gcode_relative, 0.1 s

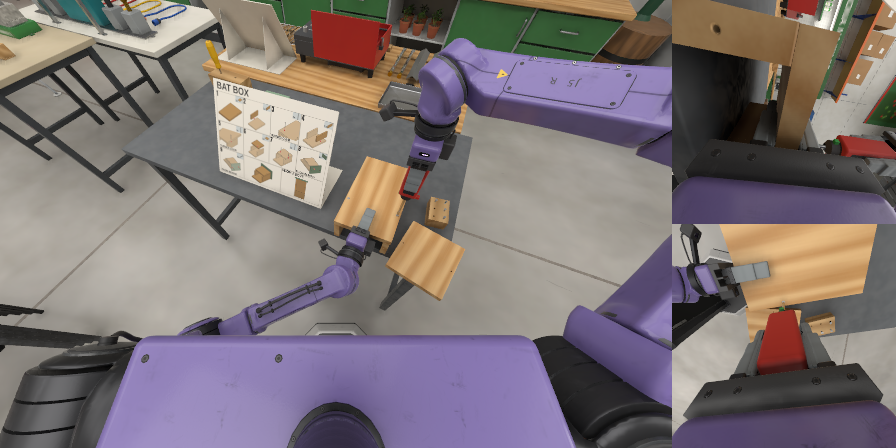R 457 -178 249, -2 -4 -100, 93 -38 0, 46. L 460 -97 79, 91 -41 0, 0 0 100, 22. Base. Head 0 60. Camera 113 1 636, 50 0 -87, 0 -100 0

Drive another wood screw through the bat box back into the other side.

T1 G91 G1 X0.0 Y0.0 Z0.0 A0.0 B0.0 C0.0 S35.9
T2 G91 G1 X0.0 Y0.0 Z0.0 A0.0 B0.0 C0.0 S0.2
